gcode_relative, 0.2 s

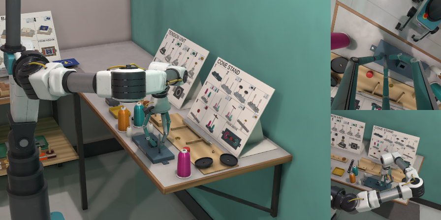R 489 -235 57, 0 0 -100, -1 100 0, 24, tips 0 -18 200, 16 9 200, -16 9 199. Base. Camera -185 -1948 1037, 34 84 -41, 93 -38 0

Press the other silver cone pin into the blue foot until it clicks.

G91 G1 X0.7 Y0.3 Z31.3 A0.0 B0.0 C0.0 S23.8
